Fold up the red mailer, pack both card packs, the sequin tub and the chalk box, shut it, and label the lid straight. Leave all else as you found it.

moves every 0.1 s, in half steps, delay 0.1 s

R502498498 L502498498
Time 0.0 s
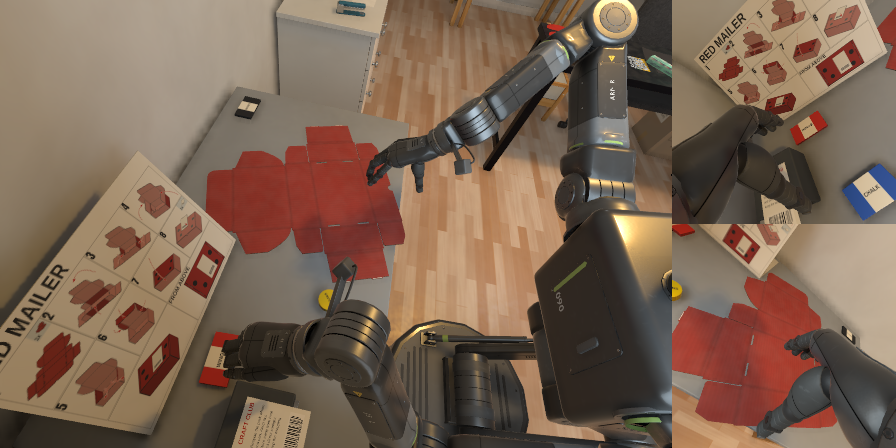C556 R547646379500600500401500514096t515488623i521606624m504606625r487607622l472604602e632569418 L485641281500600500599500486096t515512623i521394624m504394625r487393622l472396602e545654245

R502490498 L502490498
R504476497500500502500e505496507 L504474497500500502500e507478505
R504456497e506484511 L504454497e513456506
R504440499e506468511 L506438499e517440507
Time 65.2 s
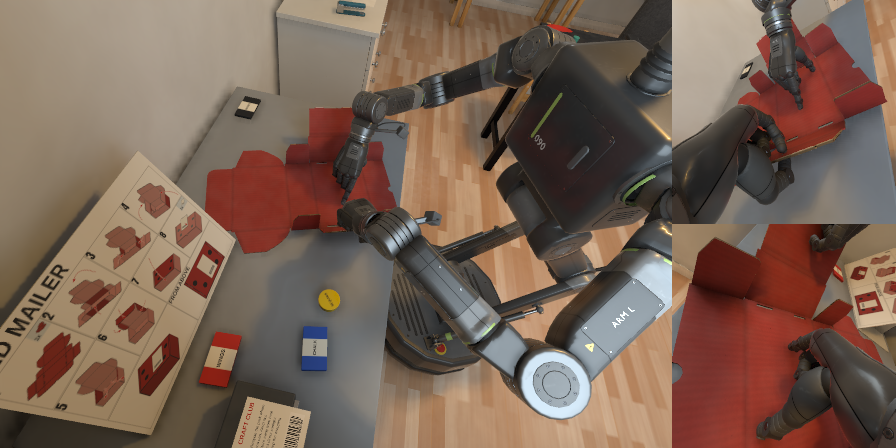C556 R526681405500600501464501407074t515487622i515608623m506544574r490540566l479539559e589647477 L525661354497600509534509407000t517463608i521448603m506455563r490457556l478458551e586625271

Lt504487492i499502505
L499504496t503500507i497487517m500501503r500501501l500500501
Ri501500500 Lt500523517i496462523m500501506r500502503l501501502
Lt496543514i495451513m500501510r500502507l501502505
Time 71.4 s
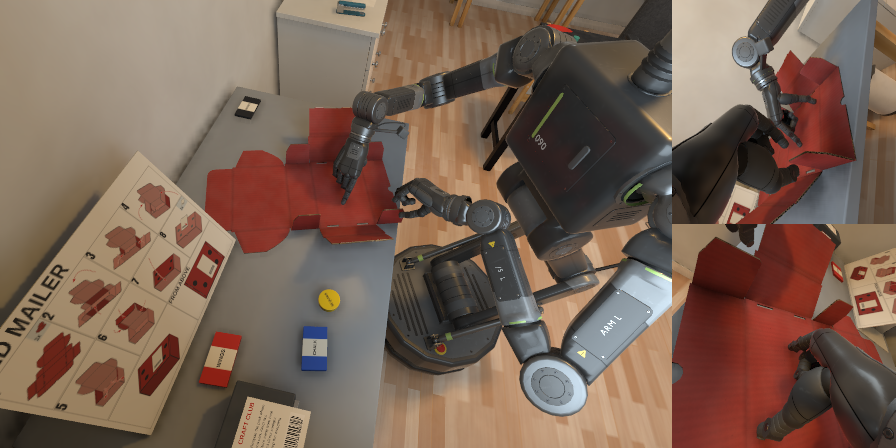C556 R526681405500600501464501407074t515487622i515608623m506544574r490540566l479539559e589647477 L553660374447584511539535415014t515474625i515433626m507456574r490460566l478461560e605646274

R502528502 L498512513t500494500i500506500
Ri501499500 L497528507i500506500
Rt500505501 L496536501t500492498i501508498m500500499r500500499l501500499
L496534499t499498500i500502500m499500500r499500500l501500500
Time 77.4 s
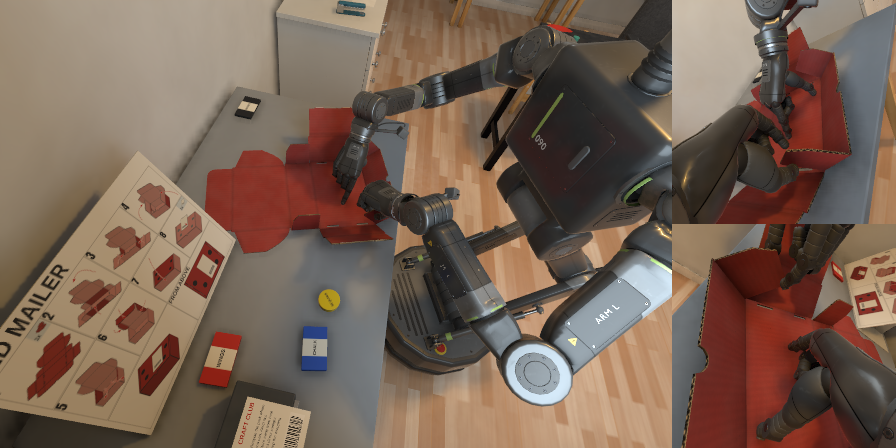C556 R526681405500600501464501407074t515487622i515608623m506544574r490540566l479539559e589647478 L537666374488598517552521417012t515472625i516434625m507456574r490460566l478461559e588634276

R500414502496494501500 L498492500t500503500i499497500
R496384503496492503500t500498501i500502499 L490458504497498496500t500508500i499492500
R492384503494490501500t500508502i499498500 L478426514493496495500t500513500i499487500
R467404518494488501500t501515502i499492501 L461430543488492492500t500516500i500484500
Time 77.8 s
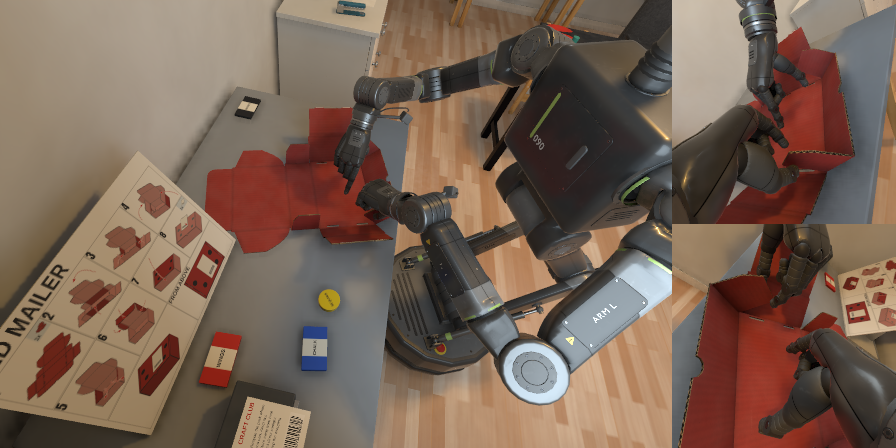C556 R526668406499600499467499406067t514491623i516603625m506544574r490540566l479539559e585643480 L536664375490598517552520417017t515475625i515431625m507456574r490460566l478461559e587633277

R437430535492486501500i499489500 L453468571486490490500t500518500i500483500
R413464548492486501500t500510500 L455518583484488489500t500518500i500483500
R404488553492486501500t500509499i500496498 L464556571484488489500t500517499i500483499
R400502554494486501500t500509499i500494499 L479586544486490490500t500516498i500486498
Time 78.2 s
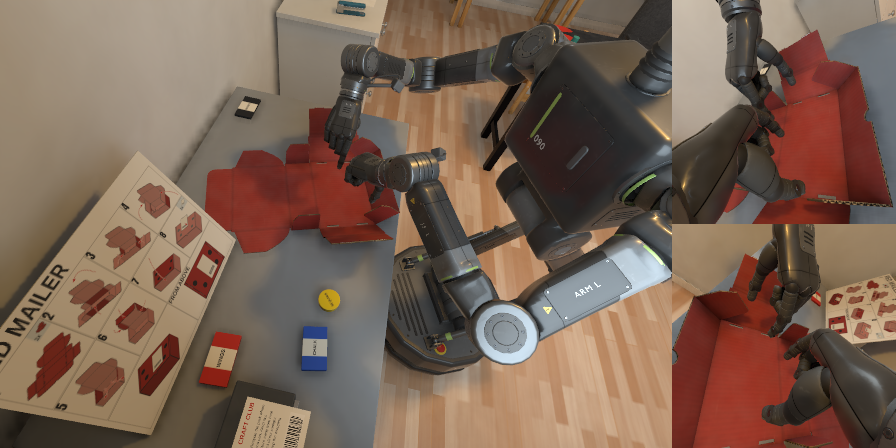C556 R513654413499600493476493403045t515507625i515590626m506544574r490540566l479539559e574635478 L527658387496600506559507419053t515499625i515406626m507456574r490460566l478461559e573627296

R401504552494488503500t500510500i500489500 L491594518489492494500i501491498
R405508549496492503500t500510500i500487500 L500588500
R411514546498494502500t500509500i500488500 L502568498e514524508
R432526538t500508500i500488500 L504540497e508512501
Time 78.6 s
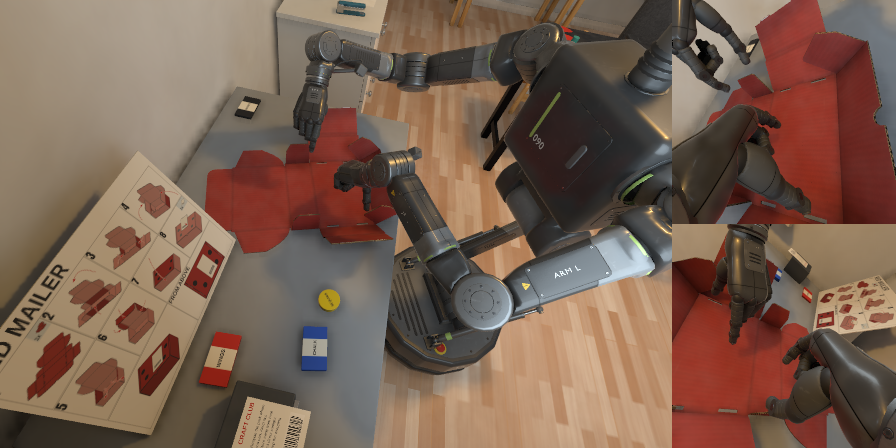C556 R495655422499599490483489402029t515518624i515579625m506544574r490540566l479539559e567632474 L525673391500600500562499422072t515512623i515395624m507456574r490460566l478461559e574632302

R454532526t500501500i500496500
R480526512t501511497i502487497m500500498r500501498l500500499
Rt500502500i500497500m500500501r501500500l500500501
R502500500t500504499i500495499m499500500l500499500
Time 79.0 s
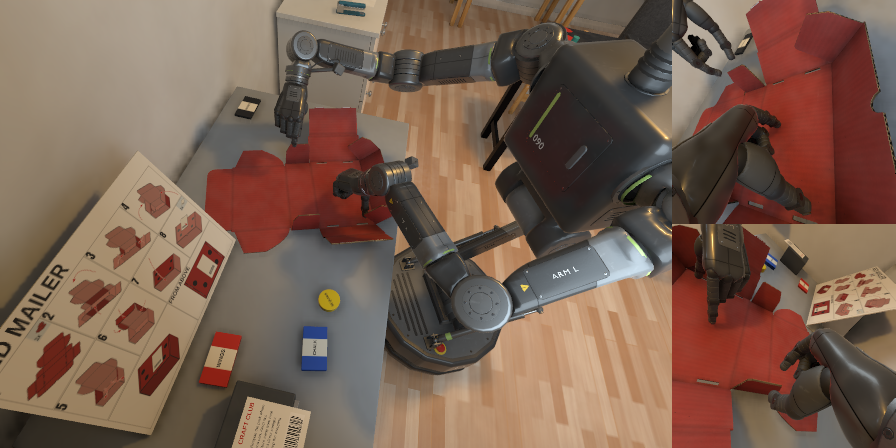C556 R485661428499599489485489402011t515528623i516565624m507544573r490540565l479540559e560628468 L525678391500600500562500422072t515513623i515395624m507456574r490460566l478461559e575633302

Rt501512497i501487497m500500498r500500498l500500498
Rt500499500i500499500m500500501r499500500l501500500
Rt501506499i501494499m500500499r499500499l500500499
Rt499492502i499510502m500500502r500500502l500500502
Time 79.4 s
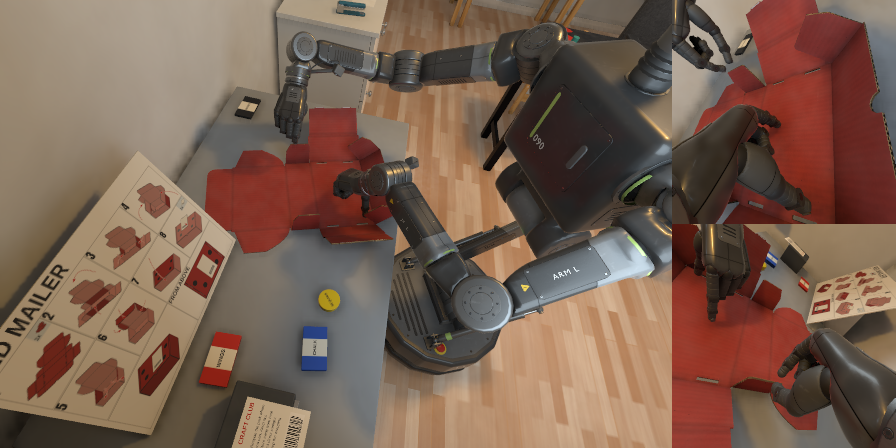C556 R485661428498599490484489402001t516535622i516557623m506544572r490540564l479539558e560628468 L525678391500600500562500422072t515513623i515395624m507456574r490460566l478461559e575633302

Rt499494502l500500501 L504496499
Ri499508502 L506496499
hold
hold
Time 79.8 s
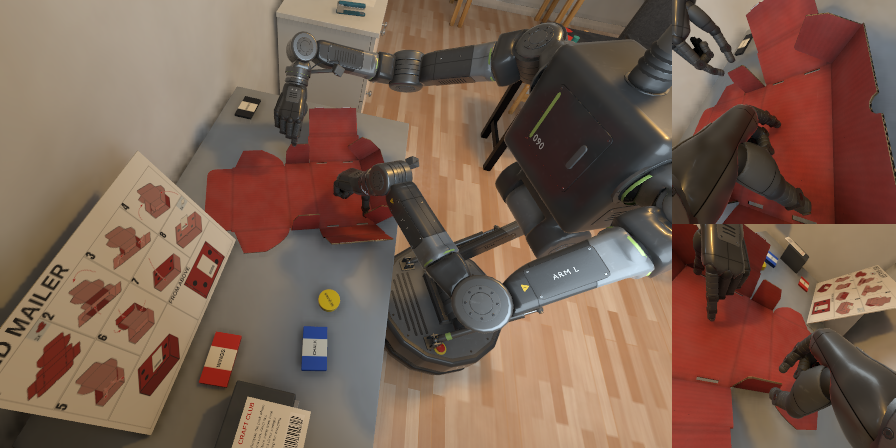C556 R485661428498599490484489402013t515527624i515567625m506544574r490540566l479539559e560628468 L525678391500600500562500422072t515513623i515395624m507456574r490460566l478461559e575633301

hold
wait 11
R502510500t500506500i500495500 L502506498
R502524500t500507500i500494500 L502514498
R502534498i500494500 L502522500
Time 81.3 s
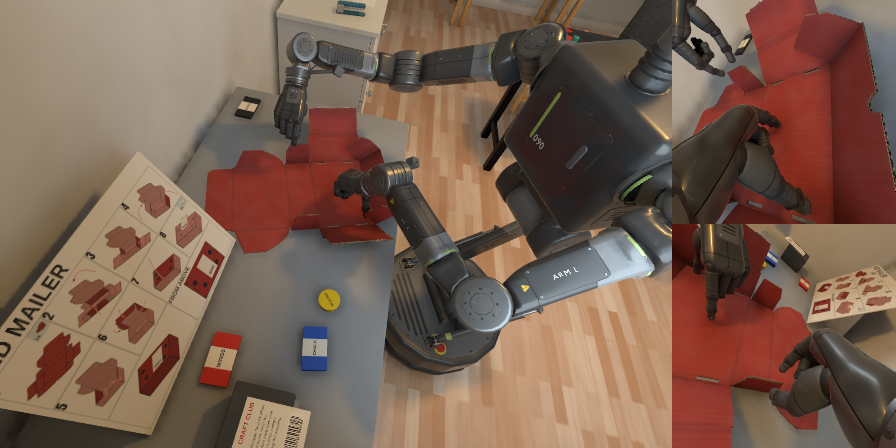C556 R485662428498599490484489402010t515529625i515565626m506544574r490540566l479539560e560629468 L525679391500600500562500422072t515513623i515395624m507456574r490460566l478461559e575633301

R502532498t501508498i501492498m500500499r500500499 L502522500
R502518498t500501500i500498500m499500500r499500500 L504522499
R502506500r500500501 L504526497
Rr500500501 L503528495t501498501
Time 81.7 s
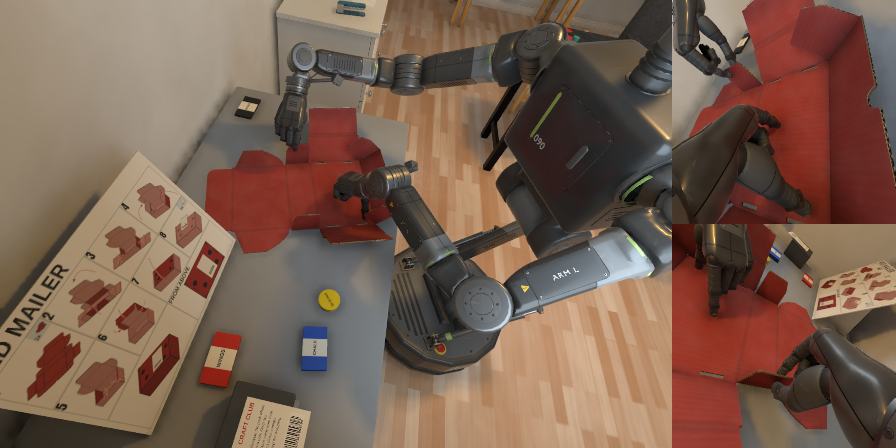C556 R485667428498599490484489402001t515535624i516559625m506544574r490540566l479539560e561630467 L525681392499600501562501422074t514514622i515395624m507456574r490460566l478461559e576635302

Lt502497501i501499500
Rm501500500 Lt502496502
Rt500506500i500494500 Lt502495502i501498499
Lt503495502
Rt500506500i501493500 Lt503494502i502497499
